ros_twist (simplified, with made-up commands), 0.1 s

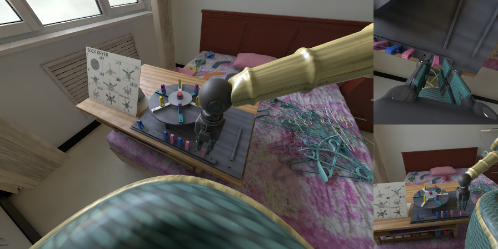R 382 58 105, 0 0 -100, -8 -100 0, 24. Camera 122 29 524, 60 25 -76, 38 -93 0

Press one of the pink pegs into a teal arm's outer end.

twist: {linear: {x: -0.005, y: -0.003, z: -0.080}, angular: {x: -0.01, y: 0.04, z: -0.04}}
gripper: {position: 0.024}
